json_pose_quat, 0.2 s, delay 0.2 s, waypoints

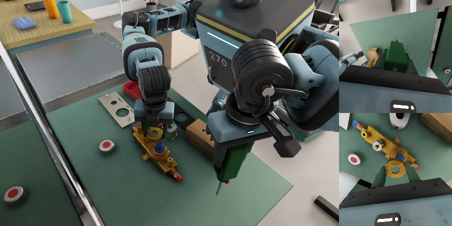R 510 66 977, 1 -1 -100, -74 68 -1, 50. L 499 327 1137, -1 0 -100, 93 -37 -1, 42. Base. Camera 767 456 1517, -45 -56 -69, -79 61 2
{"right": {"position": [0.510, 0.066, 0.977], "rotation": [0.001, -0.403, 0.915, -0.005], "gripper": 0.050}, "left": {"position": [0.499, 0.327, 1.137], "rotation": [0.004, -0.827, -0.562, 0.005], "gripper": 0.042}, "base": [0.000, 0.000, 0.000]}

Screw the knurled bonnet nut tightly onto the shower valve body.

{"right": {"position": [0.500, 0.078, 0.975], "rotation": [0.000, -0.444, 0.896, -0.004], "gripper": 0.040}, "left": {"position": [0.499, 0.327, 1.138], "rotation": [0.005, -0.829, -0.559, 0.005], "gripper": 0.030}}
